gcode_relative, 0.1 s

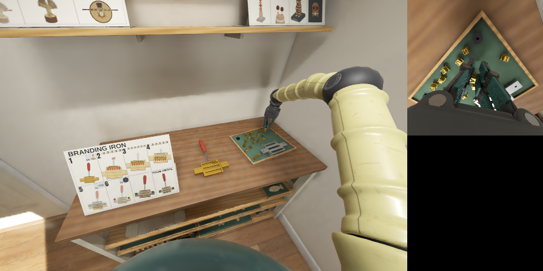R 973 -399 82, 0 -1 -100, -58 -82 1, 12. Base. Camera 136 5 665, 77 6 -64, 7 -100 0

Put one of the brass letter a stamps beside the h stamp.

G91 G1 X-15.3 Y23.4 Z3.0 A-0.5 B0.3 C7.1 S0.0
